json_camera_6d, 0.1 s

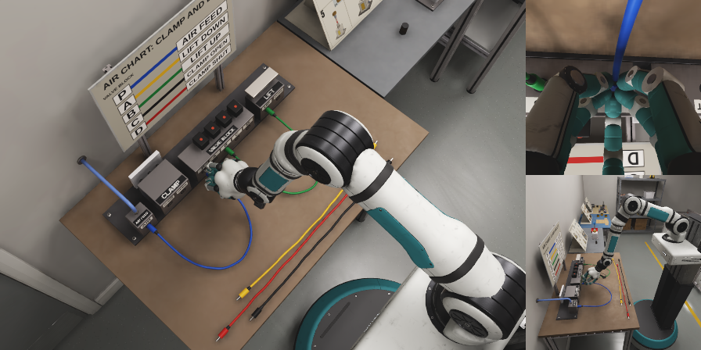R -130 3 1460, -54 -8 84, -83 -9 -55, 7, tips 0 -13 146, 15 -2 146, 6 7 145, -7 10 146, -9 -3 145. Base. Camera 2264, 0 -38 -93
{"arm": {"position": [-0.130, 0.003, 1.460], "rotation": [-0.115, 0.993, 0.015, -0.833, -0.088, -0.546], "gripper": 0.007, "thumb": [0.000, -0.013, 0.146], "index": [0.015, -0.002, 0.146], "middle": [0.006, 0.007, 0.145], "ring": [-0.007, 0.010, 0.146], "little": [-0.009, -0.003, 0.145]}, "base": [0.000, 0.000, 0.000]}

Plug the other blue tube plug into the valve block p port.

{"arm": {"position": [-0.133, 0.002, 1.461], "rotation": [-0.115, 0.993, 0.015, -0.833, -0.088, -0.546], "gripper": 0.000, "thumb": [0.000, -0.009, 0.144], "index": [0.009, -0.003, 0.143], "middle": [0.005, 0.006, 0.144], "ring": [-0.005, 0.007, 0.144], "little": [-0.007, -0.002, 0.144]}, "base": [0.000, 0.000, 0.000]}
